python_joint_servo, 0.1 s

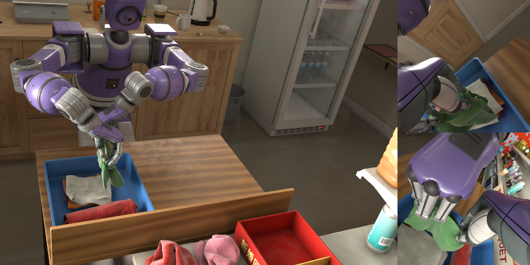R joints 125 35 -83 61 120 -78 -67, 626 -147 167, 9 1 -100, 1 100 1, 0, tips 15 36 125, 19 51 126, 4 50 126, -13 47 122. L joints 125 8 -82 75 100 -63 -28, 541 -144 167, 12 1 -99, 1 100 1, 0, tips 14 -37 125, 19 -51 126, 5 -50 126, -13 -49 122. Torso joints 339. Base. Camera 1634 -404 927, -75 41 -52, 39 91 16
right.servo_j([2.186, 0.617, -1.449, 1.060, 2.089, -1.360, -1.164])
right.gripper.move(0.000)
right.move_thumb(0.015, 0.036, 0.125)
right.move_index(0.019, 0.051, 0.126)
right.move_middle(0.004, 0.050, 0.126)
right.move_ring(-0.013, 0.047, 0.122)
left.servo_j([2.182, 0.144, -1.436, 1.307, 1.747, -1.093, -0.485])
left.gripper.move(0.000)
left.move_thumb(0.014, -0.037, 0.125)
left.move_index(0.019, -0.051, 0.126)
left.move_middle(0.005, -0.050, 0.126)
left.move_ring(-0.013, -0.049, 0.122)
torso.move(0.339)
base.move(0.000, 0.000, 0.000)

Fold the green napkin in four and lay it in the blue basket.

right.servo_j([2.206, 0.574, -1.452, 1.063, 2.077, -1.353, -1.114])
right.move_thumb(0.018, 0.062, 0.115)
right.move_index(0.020, 0.035, 0.118)
right.move_middle(0.005, 0.042, 0.122)
right.move_ring(-0.013, 0.046, 0.122)
left.servo_j([2.186, 0.212, -1.415, 1.365, 1.763, -1.111, -0.490])
left.move_thumb(0.017, -0.061, 0.115)
left.move_index(0.019, -0.036, 0.120)
left.move_middle(0.004, -0.043, 0.123)
left.move_ring(-0.013, -0.047, 0.121)
torso.move(0.345)
